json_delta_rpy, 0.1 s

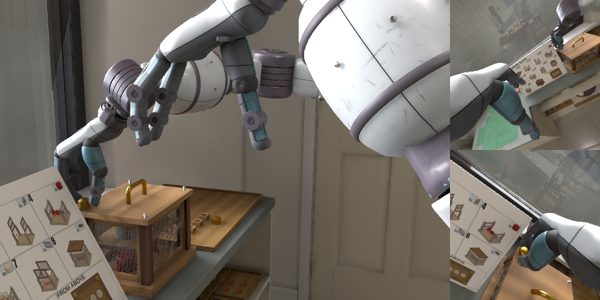R 838 225 192, -3 -1 -100, 100 0 -3, 25, tips 21 35 153, 34 81 154, 9 81 155. L 459 546 411, 0 1 -100, -100 2 0, 119, tips 21 14 152, 30 -130 154, 6 -130 154. Base. Camera 230 1171 543, 30 -93 -23, -95 -31 0

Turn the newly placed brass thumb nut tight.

{"right": {"position": {"x": 0.4, "y": 0.3, "z": -0.4}, "rotation": {"roll": -0.1, "pitch": -0.1, "yaw": 2.9}, "grip": 0.14, "thumb": {"thumb_x": 0.1, "thumb_y": -1.6, "thumb_z": 0.2}, "index": {"index_x": 0.0, "index_y": -1.0, "index_z": 0.0}, "middle": {"middle_x": 0.0, "middle_y": -0.9, "middle_z": 0.0}}}
